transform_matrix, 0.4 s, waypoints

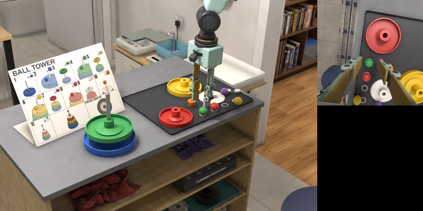R 682 91 949, 2 1 -100, 68 -73 1, 56. Base. Camera 731 1785 1888, 6 -86 -50, -100 -8 1
matrix: 0.732 0.681 0.020 0.682 0.681 -0.732 0.008 0.091 0.020 0.007 -1.000 0.949; gripper: 0.056
base: 0.000 0.000 0.000

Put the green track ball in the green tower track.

matrix: 0.741 0.672 -0.002 0.669 0.672 -0.741 -0.002 0.083 -0.003 0.001 -1.000 0.936
